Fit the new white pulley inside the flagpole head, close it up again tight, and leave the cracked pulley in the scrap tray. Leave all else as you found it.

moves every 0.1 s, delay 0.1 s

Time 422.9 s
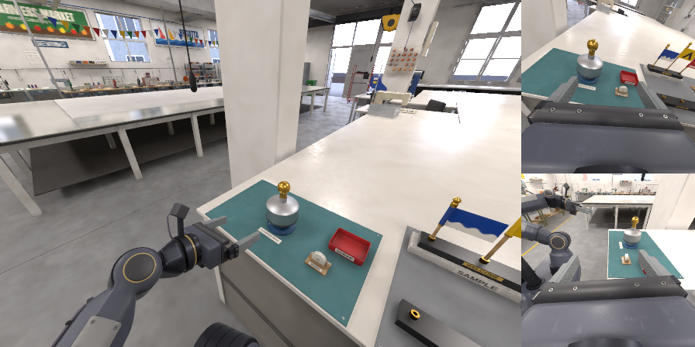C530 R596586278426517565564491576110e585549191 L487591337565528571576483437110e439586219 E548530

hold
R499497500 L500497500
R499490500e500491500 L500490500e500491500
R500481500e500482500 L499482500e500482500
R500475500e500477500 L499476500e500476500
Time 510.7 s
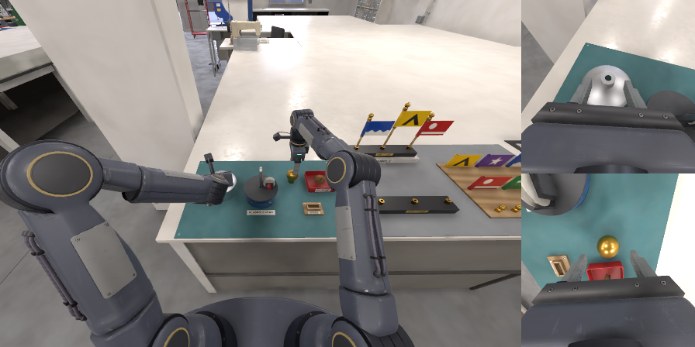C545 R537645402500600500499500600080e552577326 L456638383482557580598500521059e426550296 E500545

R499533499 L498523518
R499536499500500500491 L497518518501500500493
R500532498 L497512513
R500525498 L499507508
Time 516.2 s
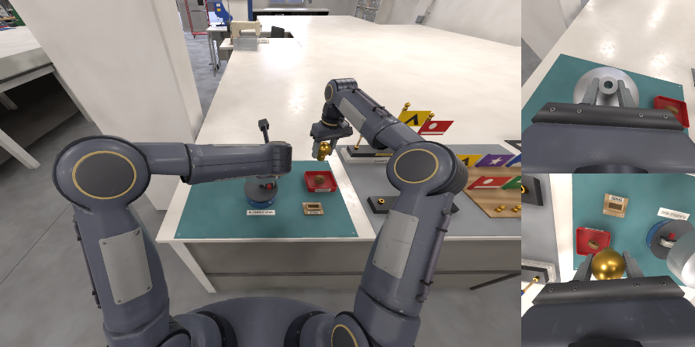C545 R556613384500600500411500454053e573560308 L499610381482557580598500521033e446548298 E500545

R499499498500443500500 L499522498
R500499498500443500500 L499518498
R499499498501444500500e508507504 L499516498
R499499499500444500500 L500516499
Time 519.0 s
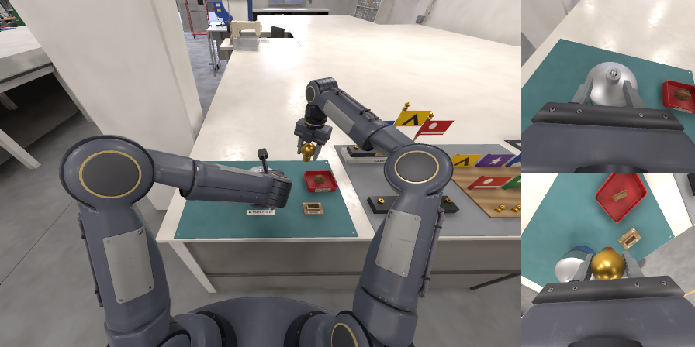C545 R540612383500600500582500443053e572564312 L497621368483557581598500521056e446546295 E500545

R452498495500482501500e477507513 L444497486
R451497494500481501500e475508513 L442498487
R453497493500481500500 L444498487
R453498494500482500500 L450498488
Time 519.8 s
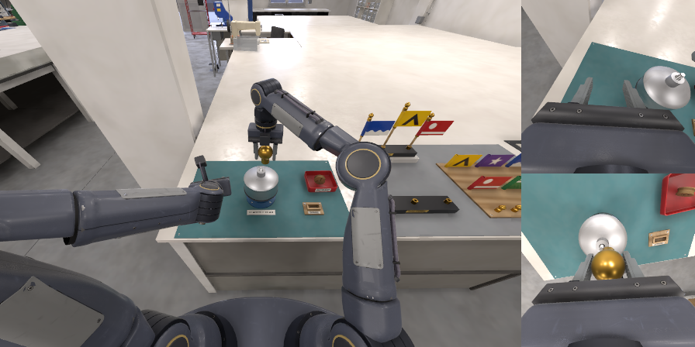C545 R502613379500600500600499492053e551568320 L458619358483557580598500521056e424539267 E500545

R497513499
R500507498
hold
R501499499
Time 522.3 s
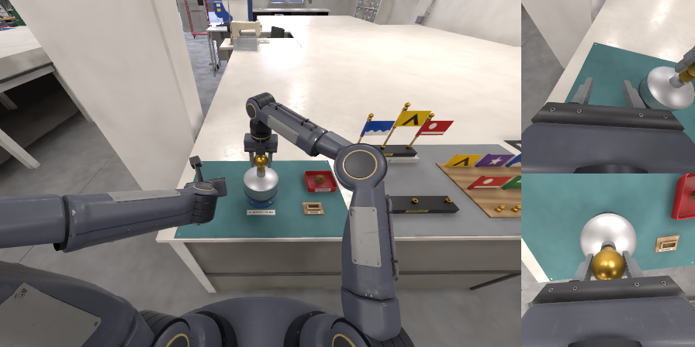C545 R500622379500600500600500495053e552570321 L456619357482557580598500521056e423539265 E500545

R500500498500546500500
R500500498500558500500e497497499
R499500498500558500500
R499500498500559500500
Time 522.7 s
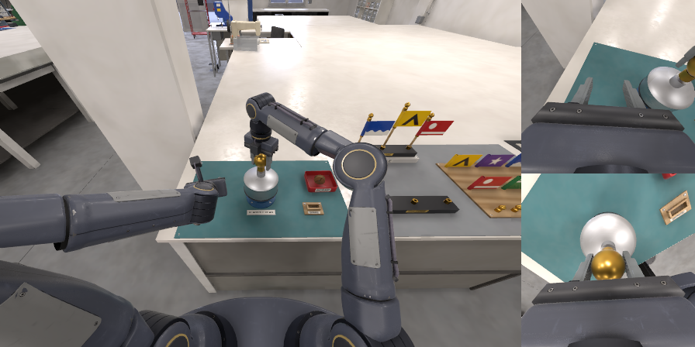C545 R500622379500600500579500439053e551569320 L456619357482557580598500521056e423539265 E500545

R499500498500560500500
R498501499500559500500
R498501499500558500500
R498501499500558500500
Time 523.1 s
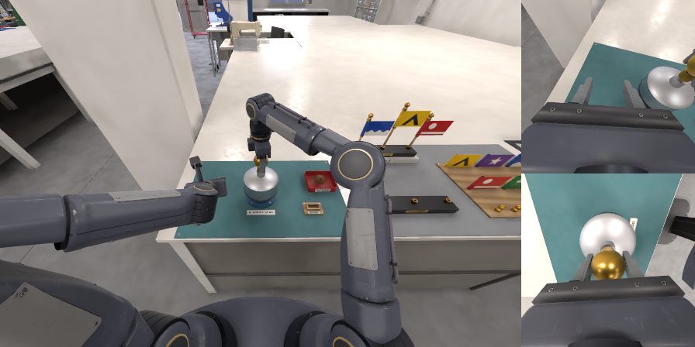C545 R500622379500600500497500400053e548566318 L456619358482557580598500521056e422539265 E500545

R498501499500559500500
R498501500500559500500
R498501500500559500500
R498501500500559500500e493499498
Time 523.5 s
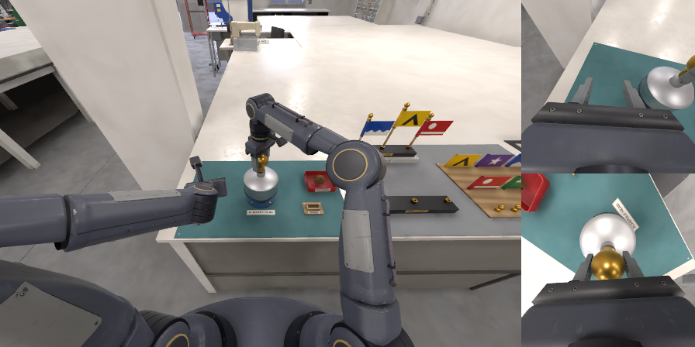C545 R499622379500600500424500435053e546564316 L456619358482557580598500521056e422539266 E500545

R498501501500559500500
R498500501500557500500
R498500501501559500500
R499500501501559500500
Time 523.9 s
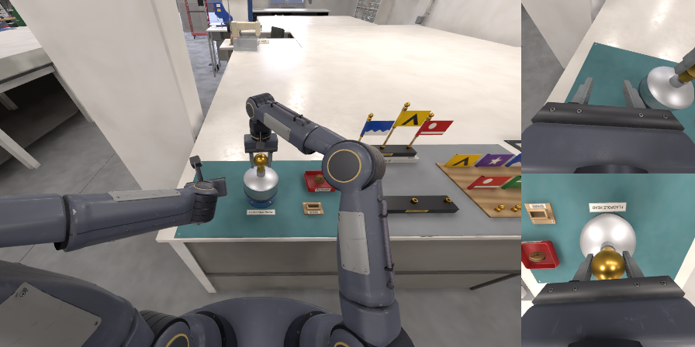C545 R499622379500600500401500513053e543562315 L456619358482557580598500521056e422539265 E500545

R499500502500559500500
R499501502500559500500
R499501502500560499500
R500501501500560499500e493498498
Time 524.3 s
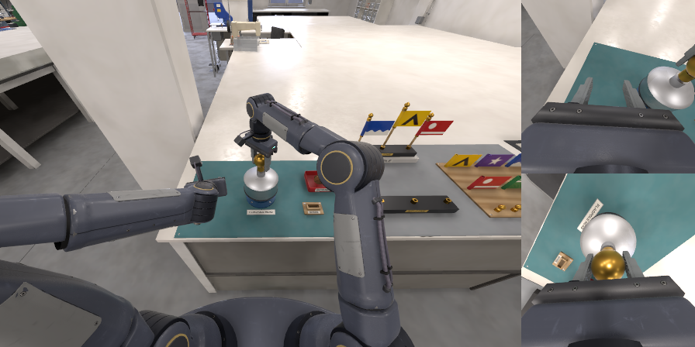C545 R499622380499600500436500577053e541561313 L456619358482557580598500521056e423539266 E500545

R500501501500558499500
R500501501500558499500
R501501501500555499510 L500500499
R500501501500535500500
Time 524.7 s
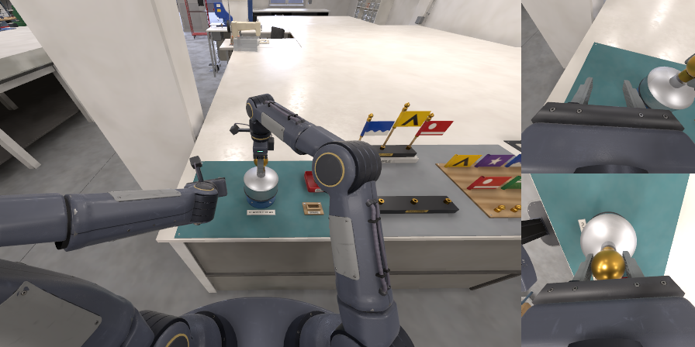C545 R499622380500600500522500598053e537559311 L456619358482557580598500521056e423539266 E500545

hold
R500501500500502500500
hold
hold
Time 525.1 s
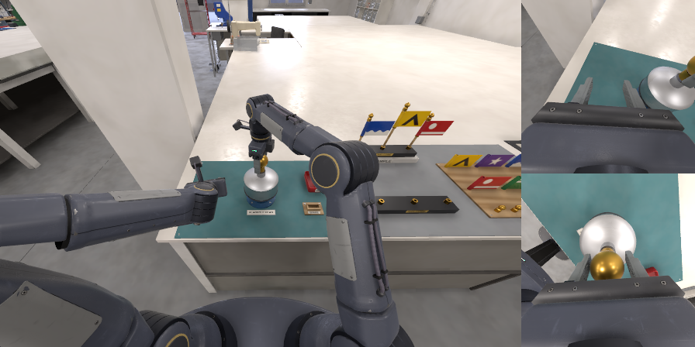C545 R499623380500600500534500594063e536559310 L456620358482557580598500521056e423539265 E500545

R501498498500496500500
R501498499500477500500
R501499499500455500500
R501500499500444500500
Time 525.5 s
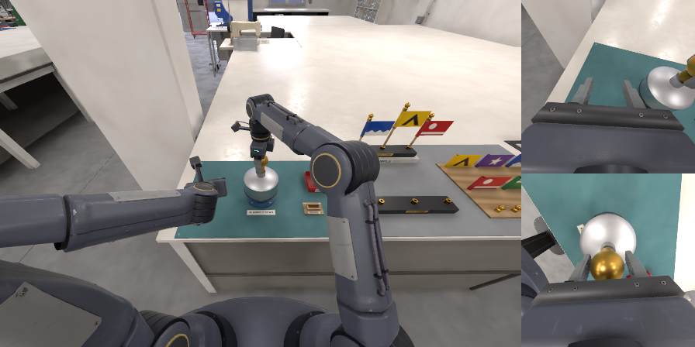C545 R500622380500600500513500599063e537559311 L456619357483557580598500521056e423539265 E500545

R501500499500442500500
R501499499500442500500
R500499498500441500500
R500499498500441500500e510506507
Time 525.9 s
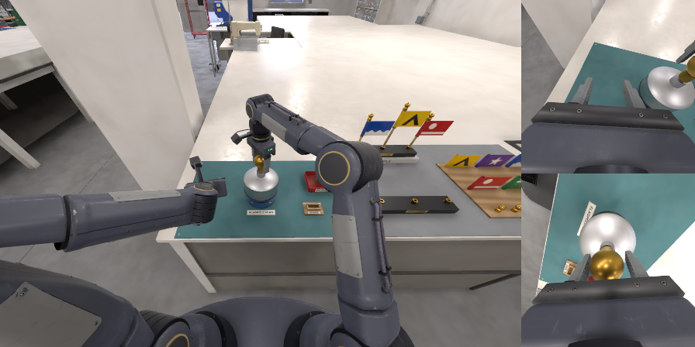C545 R499622380500600500436500577063e540560312 L456620357482557580598500521056e423539265 E500545

R501499499500442500500
R501500499500441500500
R500500499500442500500
R500500499499441500500
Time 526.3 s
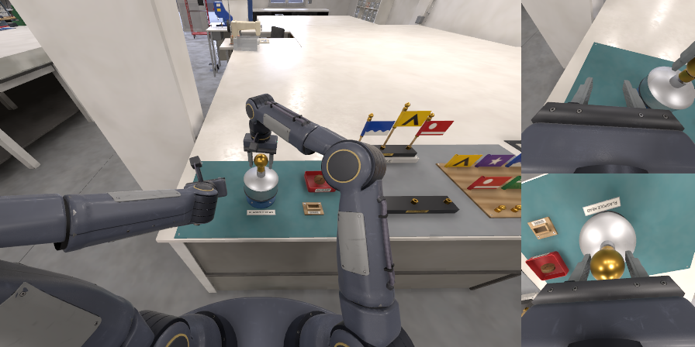C545 R499622379500600500400500504063e544562314 L456619357482557580598500521056e423539265 E500545

R500499499499442500500
R501499499500441500500
R501499499500441500500
R501499498500441500500
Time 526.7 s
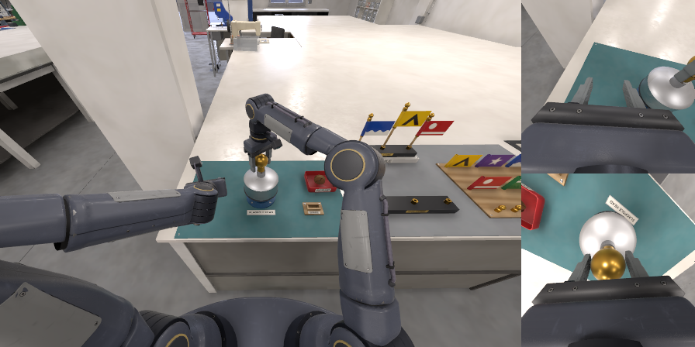C545 R499622380500600500430500429063e546564316 L456619357482557580598500521056e423539265 E500545

R500499499500441500500e507508507
R500499498500441500500
R501500499500442500500
R500500499500441500500
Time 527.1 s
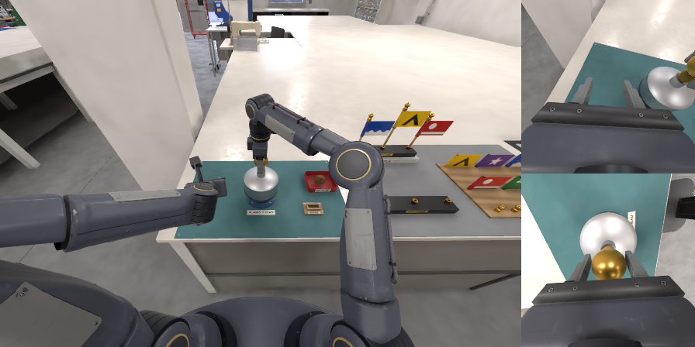C545 R499622379500600500516500401063e549567319 L456620357482557580598500521056e423539265 E500545

R500499499500441500500
R501499499500442500500
R501499498500442500500
R500500498500441500500
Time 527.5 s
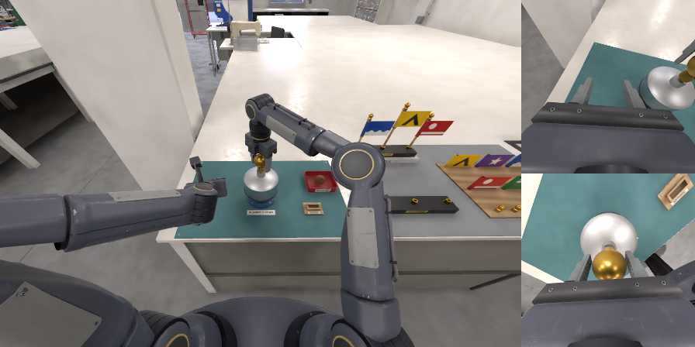C545 R499622379500600500584500446063e551569320 L456620357482557580598500521056e423539265 E500545

R500500499500442500500e504510506
R500500499499440500500
R501499499499445500500
R500499499500465500500
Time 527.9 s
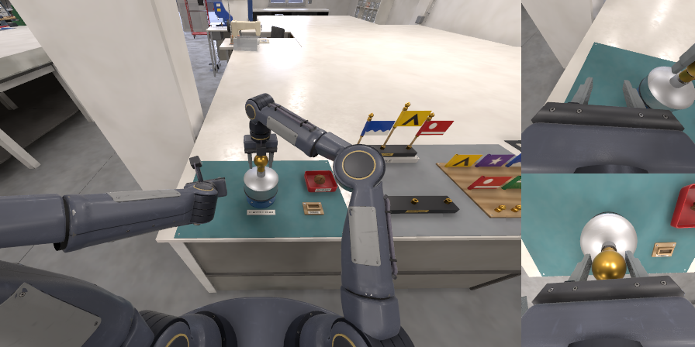C545 R499622379500600500599500515063e552572322 L456619357482557580598500521056e423539265 E500545

hold
hold
R501499499500500501460
R501499499500500501460
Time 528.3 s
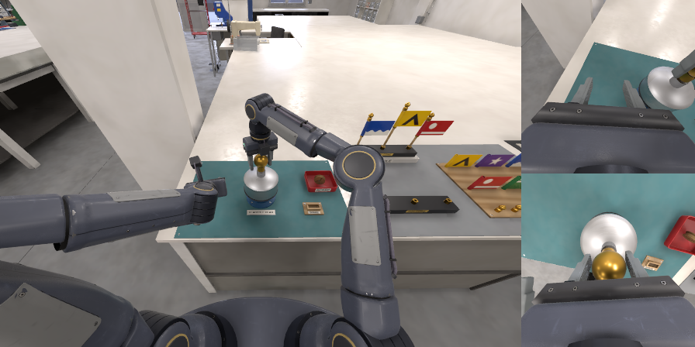C545 R499622379500600500593500536063e552572322 L456619357482557580598500521056e423539265 E500545

R501499499500500500460
R500499498500500500460
R500499498500500500490
R500499498500500500490
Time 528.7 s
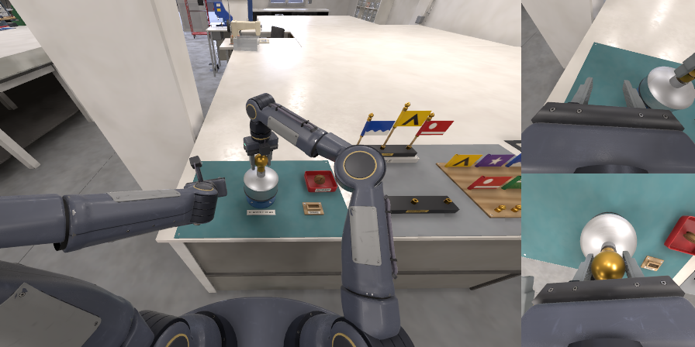C545 R499622379500600500593500536053e553572322 L456619357482557580598500521056e423539265 E500545

R500499498500504500490
R500499498500523500500
R500499498500545500500
R500499498500556499500
R499499498500558499500e495496497
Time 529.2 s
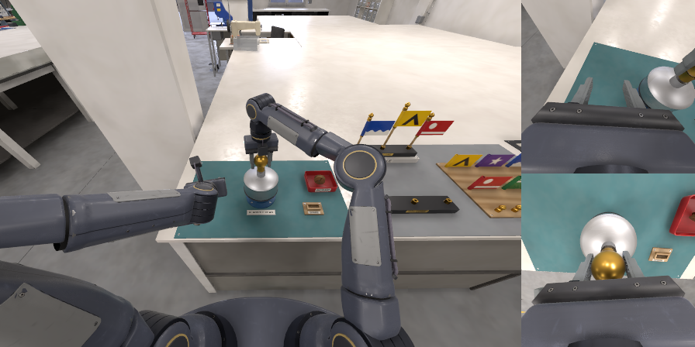C545 R500622379500600500600500506053e552571321 L456619357482557580598500521056e423539265 E500545

R499499498500560499500
R499499498500559499500
R499499499500559499500
R498499499500560499500
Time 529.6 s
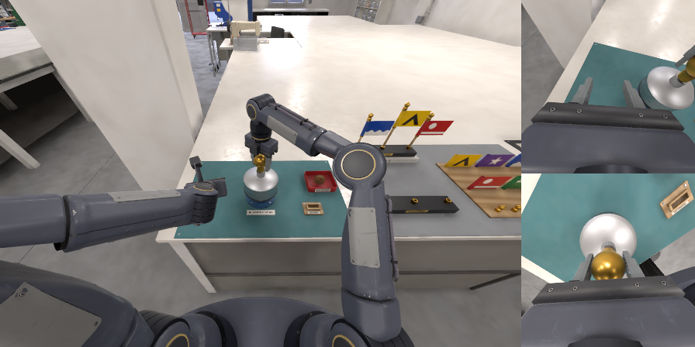C545 R500623379499600500572500431053e551569320 L456619357482557580598500521056e422539265 E500545

R498499499500559499500
R498499499500559500500e494497498
R498499499500559500500
R497499500500560500500
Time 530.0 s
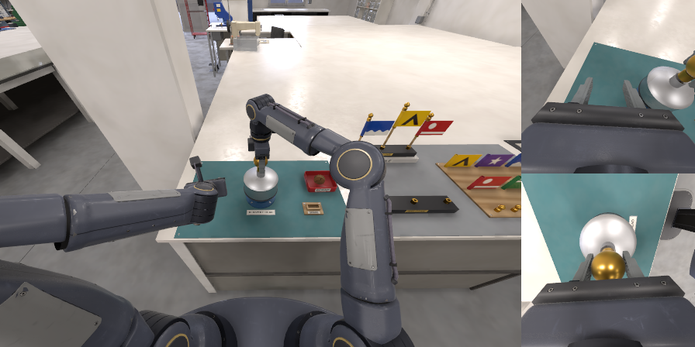C545 R500623379500600500497500400053e549566318 L456619358482557580598500521056e422539265 E500545

R497499500500559500500
R497499501500560500500
R498499501501559500500
R498499501501561500500
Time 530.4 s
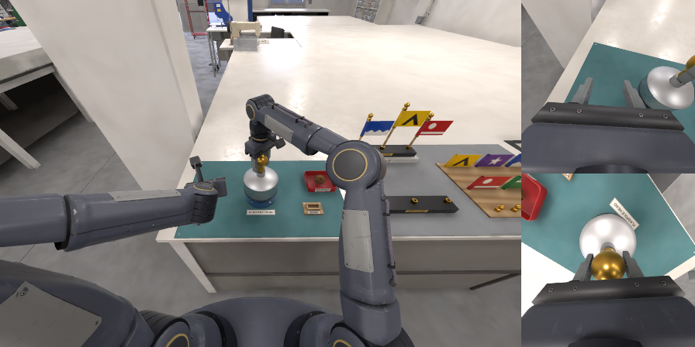C545 R500623379501600499418500443053e545563316 L456619358482557580598500521056e422539266 E500545

R498499502501559500500
R499499502501560500500e494498498
R499499502501560500500
R499499502501560500500
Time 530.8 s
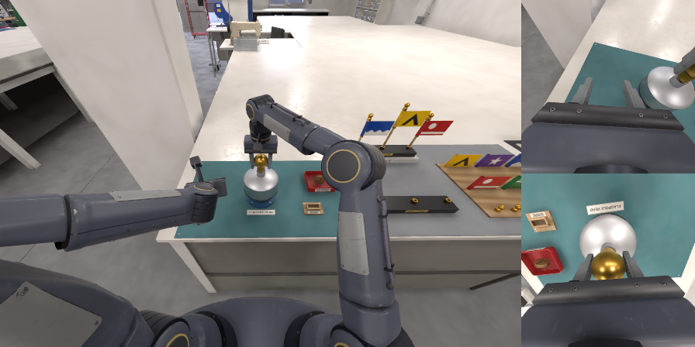C545 R499623379500600499401500513053e543562315 L456619358482557580598500521056e423539266 E500545

R500499502501560500500
R500499502501560499500
R500499501501560499500
R501499501500560500500
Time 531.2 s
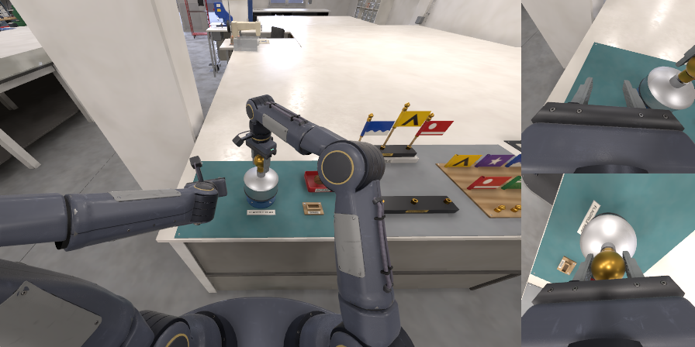C545 R499623379500600500443500582053e540560313 L456619358482557580598500521056e423539266 E500545

R501499501500559500500
R501499500500555500500
R501499500500537500500
R501499500500515500500
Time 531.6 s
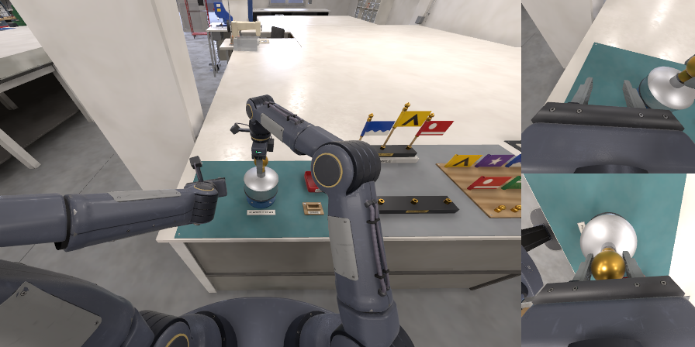C545 R499623379500600500521500598053e537559310 L456619358482557580598500521056e423539265 E500545

hold
hold
R501499499500500500510
hold
hold
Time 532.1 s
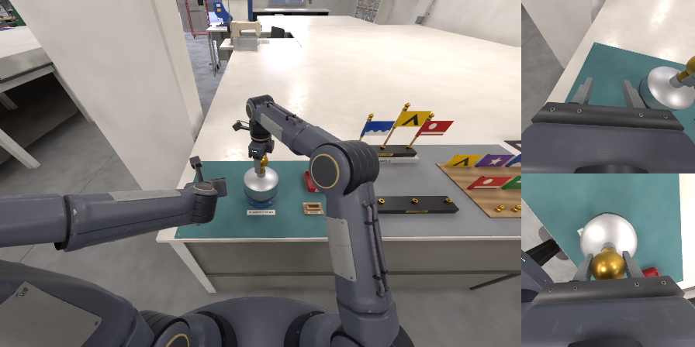C545 R499623379500600500534500594053e536559310 L456619358482557580598500521056e423539265 E500545

hold
R501499499500496500500
R501499499500477500500
R501500499500456500500e509505506
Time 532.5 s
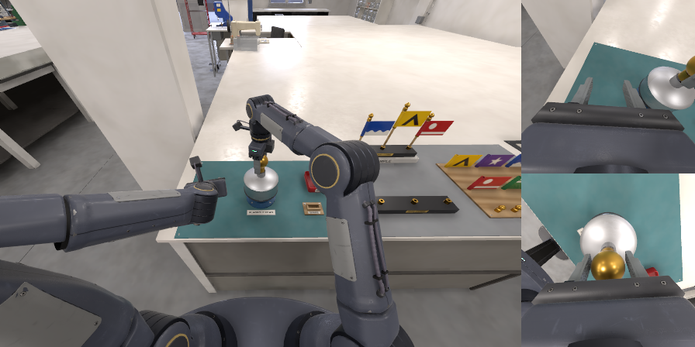C545 R499623379500600500532500595063e536559310 L456619358482557580598500521056e423539265 E500545

R500500499500443500500
R500499499500441500500
R500499499500442500500
R501499499500441500500
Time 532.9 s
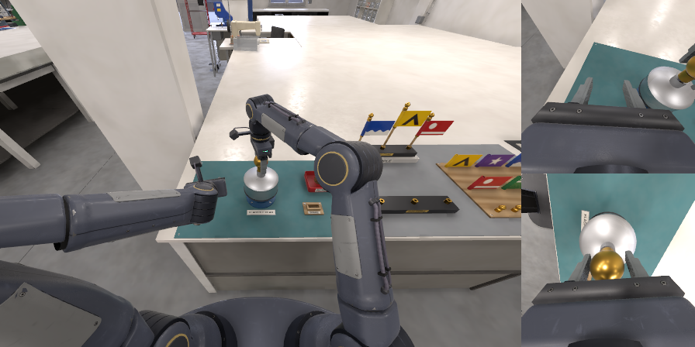C545 R499623379500600500453500588063e540560312 L456619357482557580598500521056e423539265 E500545

R501499499500442500500
R500499498500442500500
R501500498500441500500
R501500499500442500500
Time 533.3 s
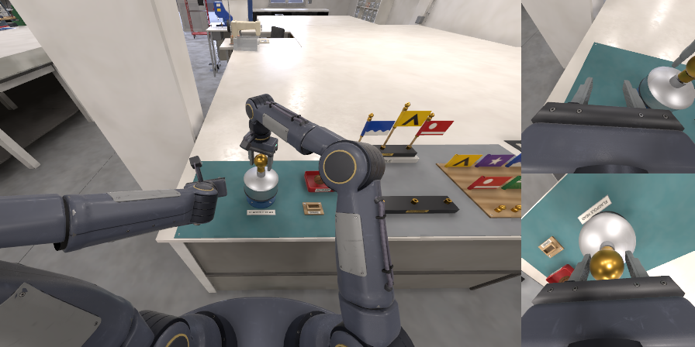C545 R499623379500600500406500534063e542561314 L456619357483557580598500521056e423539265 E500545

R501500499500442500500e509507508
R500499499500441500500
R500499499499441500500
R500499499500442500500
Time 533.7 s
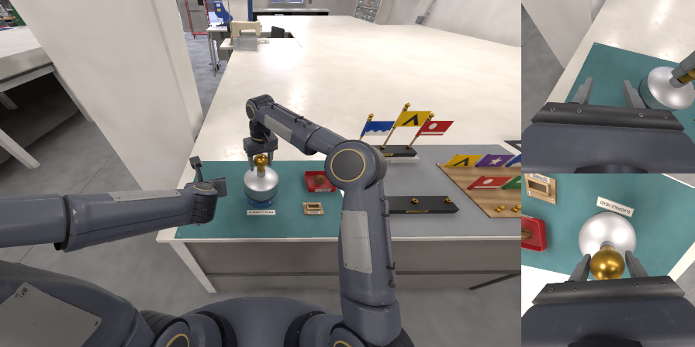C545 R499623379500600500412500453063e546564316 L456619357483557580598500521056e423539265 E500545

R501499499500442500500
R501499499500441500500
R501500499500441500500
R500500499500441500500
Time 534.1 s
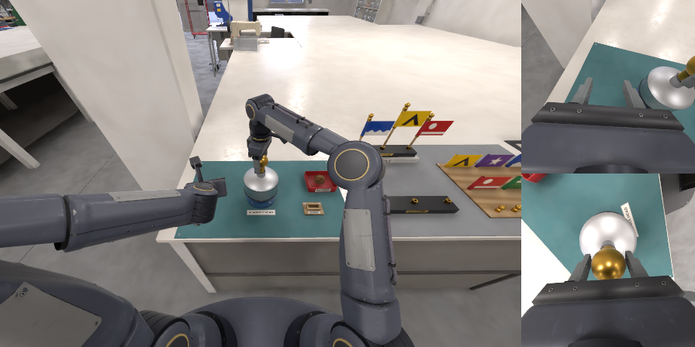C545 R499623379500600500475500403063e548566318 L456619357482557580598500521056e423539265 E500545

R500499498500442500500
R500499499500441500500e506509506
R501499499500442500500
R501500499500441500500
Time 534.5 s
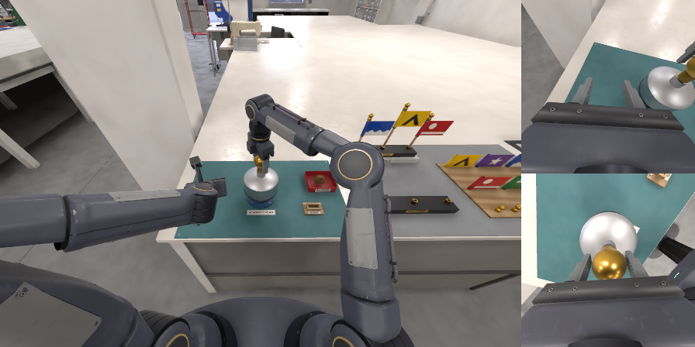C545 R499623379500600500555500416063e550568320 L456619357482557580598500521056e423539265 E500545

R500499499500441500500
R500499499500445500500
R501499499500465500500
hold
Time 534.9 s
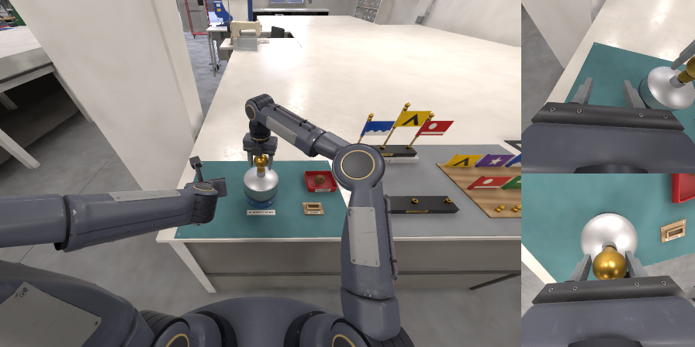C545 R499623380500600500599500484063e551571321 L456619357482557580598500521056e423539265 E500545

R501500499500498500500
R500499499500500500460
R500499499500500500460
R500499498500500500460
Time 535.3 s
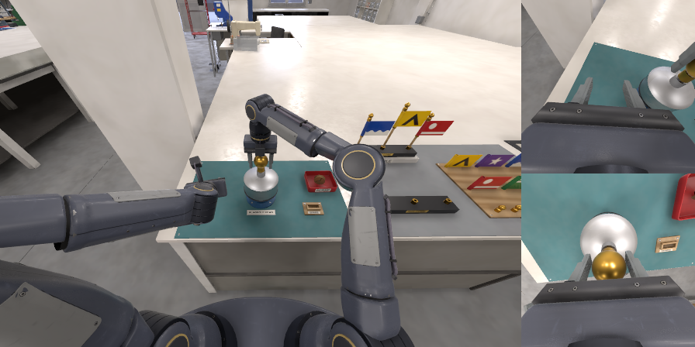C545 R499623380500600500600500495063e552571322 L456619357482557580598500521056e423539265 E500545

hold
R499499499500500501460
R499499499500500501490
R499499499500504501490
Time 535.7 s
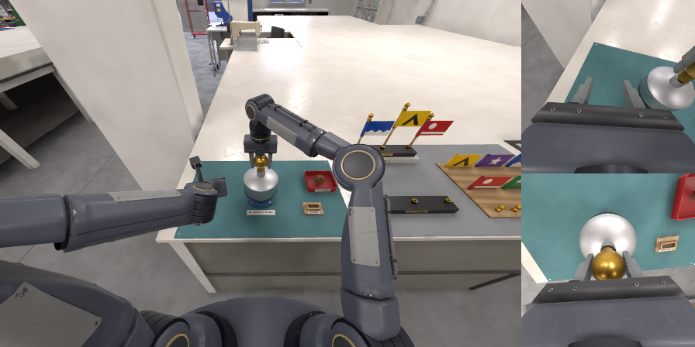C545 R500623379501600500600499495053e552571322 L456619357482557580598500521056e423539265 E500545

R499499499501523501490
R499499499501545501500e499497498
R499499499501557501500
R498499499501559501500
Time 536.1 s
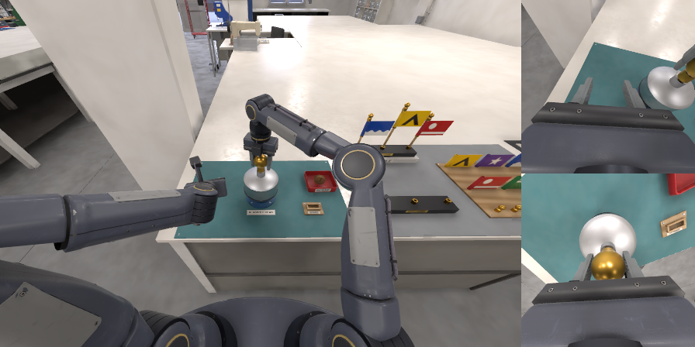C545 R500623379501600500585499447053e551570321 L456619357482557580598500521056e423539265 E500545

R498499499501559501500
R498499499501559501500
R498499499501559500500
R498499500501560500500e495496497
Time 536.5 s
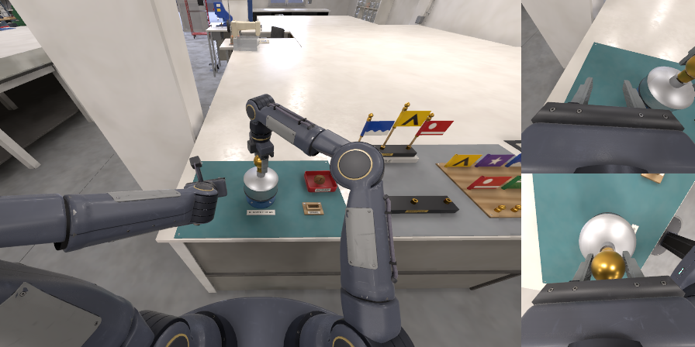C545 R500623379500600499528499404053e549568319 L456619358482557580598500521056e422539265 E500545

R498499500501559500500
R498499500501559500500
R498499501501559500500
R498499501501560500500
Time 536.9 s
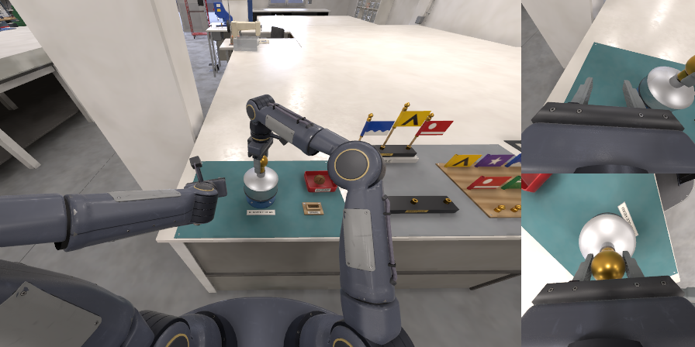C545 R500623379500600499448499415053e548566318 L456619358482557580598500521056e422539265 E500545

R498499501501560499500
R498499501501559499500
R499499501501559499500e493497497
R499499502501559499500
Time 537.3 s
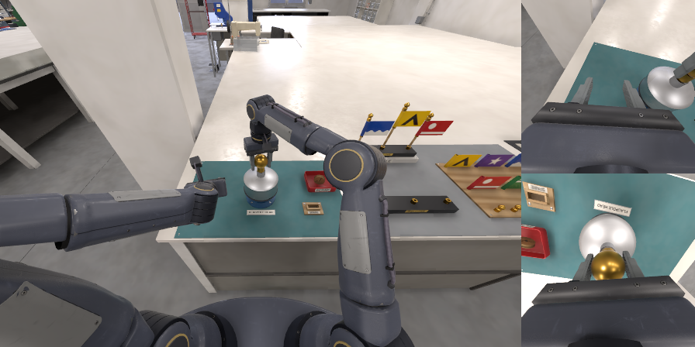C545 R499623379499600499402499482053e545563316 L456619358482557580598500521056e423539266 E500545

R499499502501559499500
R500499502501559498500
R500499501500559498500
R500499501500559499500
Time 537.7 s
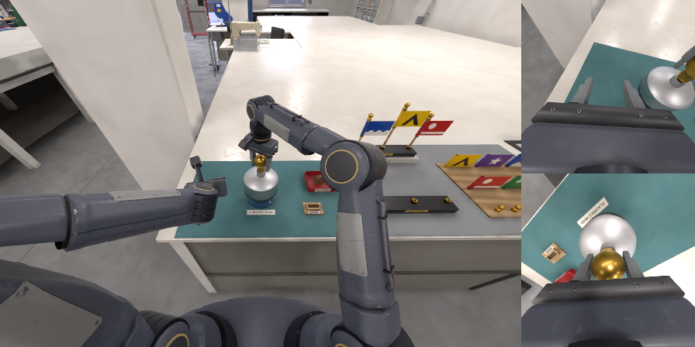C545 R499623379499600500420499561053e543561314 L456619358482557580598500521056e423539266 E500545

R500499501499560499500
R501499501499559499500
R501499500499559499500
R501499500499554499510e492500499
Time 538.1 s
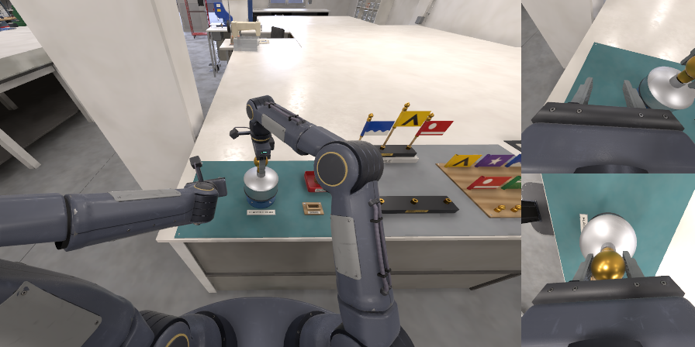C545 R499623380499600501492499600053e539559311 L456619358482557580598500521056e423539266 E500545

R501499500499537500500
hold
hold
hold
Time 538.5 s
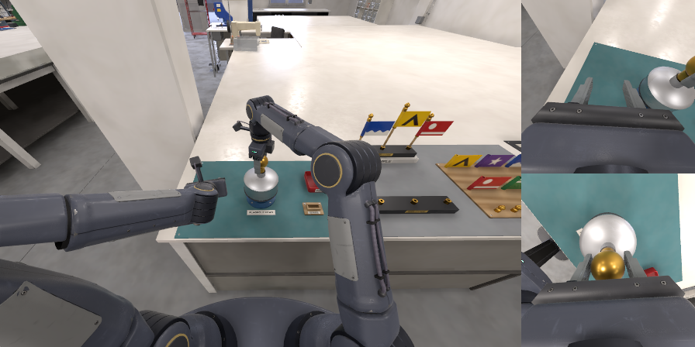C545 R499623380500600501534499594063e537559310 L456620358482557580598500521056e423539265 E500545

hold
R500500498500496500500
R500500498500477500500
R501499498500456500500
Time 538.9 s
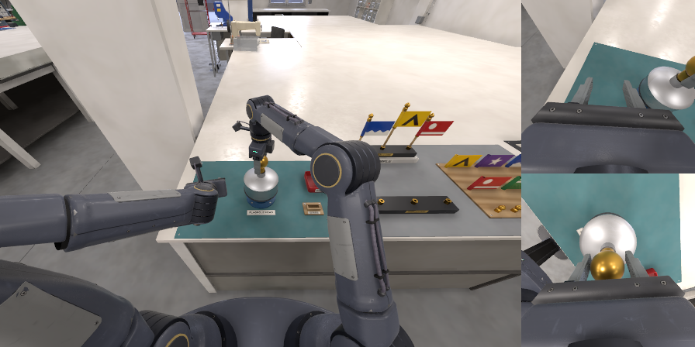C545 R499623380500600500521500598063e537559311 L456620357482557580598500521056e423539265 E500545

R501499499500445500500
R501499499500442500500
R500500499500440500500
R500499499500442500500
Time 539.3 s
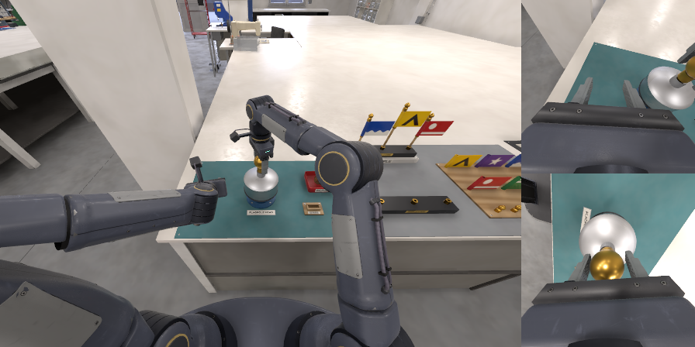C545 R499623379500600500444500583063e540560312 L456620357482557580598500521056e423539265 E500545

R501499499500442500500
R501499499500442500500e509507507
R501500498500441500500
R500500498500441500500
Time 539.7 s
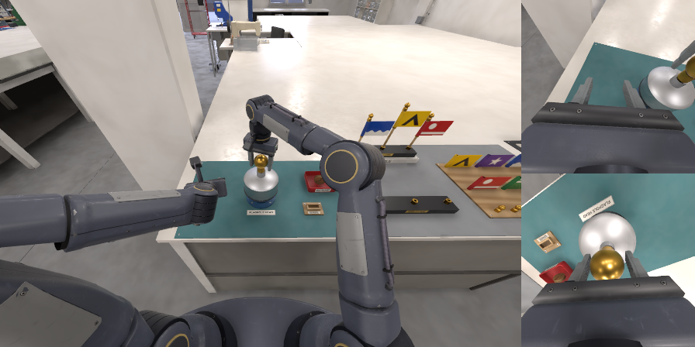C545 R499623379500600500403500524063e543562314 L456620357482557580598500521056e423539265 E500545

R500499499500442500500
R501499499500441500500
R501499499500441500500
R501499499500442500500
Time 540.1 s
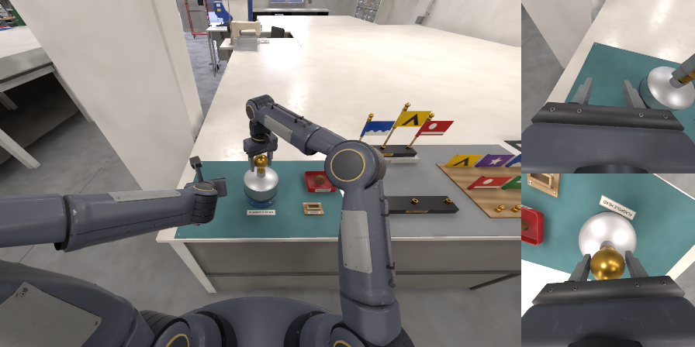C545 R499623379500600500417500444063e546564316 L456619357483557580598500521056e423539265 E500545

R501500499500442500500
R500500499500442500500e506508507
R500499498500441500500
R501499499500442500500
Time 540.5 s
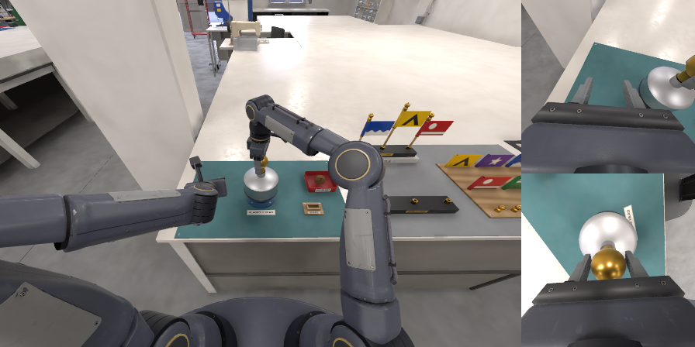C545 R499623379500600500485500401063e548566318 L456620357483557580598500521056e423539265 E500545

R500499499500441500500
R500500499500442500500
R500499499500441500500
R501499499500442500500e505509506
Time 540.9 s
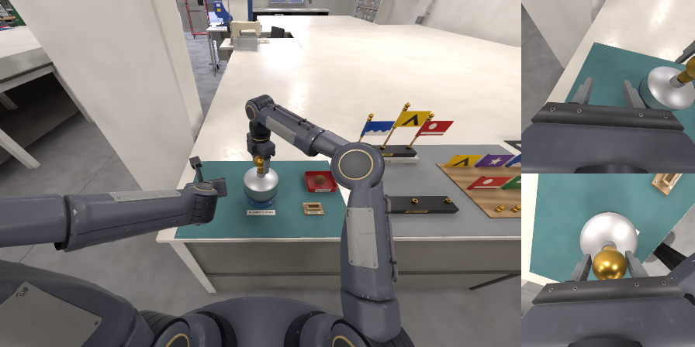C545 R499623379500600500564500423063e550568320 L456620357482557580598500521056e423539265 E500545

R501499499500442500500
R501500499500444500500
R500499498500464500500
R501499499500486500500
